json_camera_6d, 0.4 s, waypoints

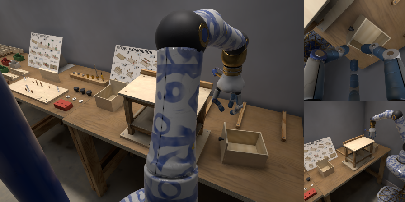R 289 27 740, 12 83 54, 98 -2 -19, 29, tips 0 -20 146, 21 12 146, -21 12 145. Base. Camera 697, -5 -82 -56
{"arm": {"position": [0.289, 0.027, 0.740], "rotation": [0.148, -0.557, 0.817, 0.981, -0.021, -0.192], "gripper": 0.029, "thumb": [0.000, -0.020, 0.146], "index": [0.021, 0.012, 0.146], "middle": [-0.021, 0.012, 0.145]}, "base": [0.000, 0.000, 0.000]}

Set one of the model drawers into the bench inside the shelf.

{"arm": {"position": [0.310, 0.105, 0.790], "rotation": [0.214, -0.558, 0.802, 0.968, 0.008, -0.253], "gripper": 0.030, "thumb": [0.000, -0.022, 0.147], "index": [0.019, 0.011, 0.146], "middle": [-0.020, 0.011, 0.146]}, "base": [0.000, 0.000, 0.000]}
